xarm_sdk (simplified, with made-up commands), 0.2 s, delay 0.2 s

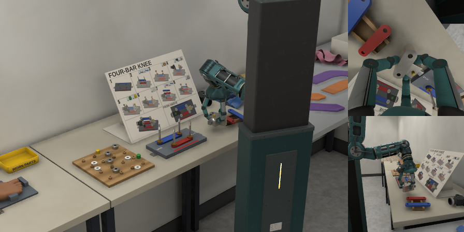R 300 49 59, 1 2 -100, -60 80 1, 35, tips 0 -25 151, 23 13 151, -22 13 152. Base. Camera -1654 836 1052, 87 -27 -42, -30 -95 -1
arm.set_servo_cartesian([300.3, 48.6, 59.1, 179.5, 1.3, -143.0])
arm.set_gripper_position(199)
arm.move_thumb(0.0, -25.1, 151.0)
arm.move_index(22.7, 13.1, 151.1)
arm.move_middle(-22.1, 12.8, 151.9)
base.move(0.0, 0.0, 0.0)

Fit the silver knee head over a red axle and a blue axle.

arm.set_servo_cartesian([319.2, 69.4, 79.9, 167.1, 15.1, -169.7])
arm.set_gripper_position(116)
arm.move_thumb(0.0, -2.2, 140.0)
arm.move_index(-8.3, -0.9, 133.1)
arm.move_middle(10.1, -5.8, 130.6)
